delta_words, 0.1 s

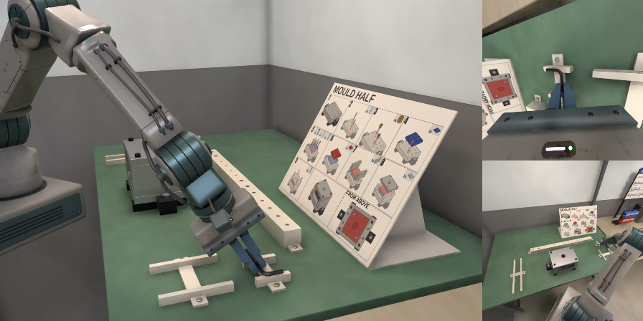R 15 392 698, 48 87 13, -82 49 -28, 5. Base. Camera 1263, -1 29 96, 100 3 0

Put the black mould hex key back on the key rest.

R down 2 tipaway 0 close 5 B500500500
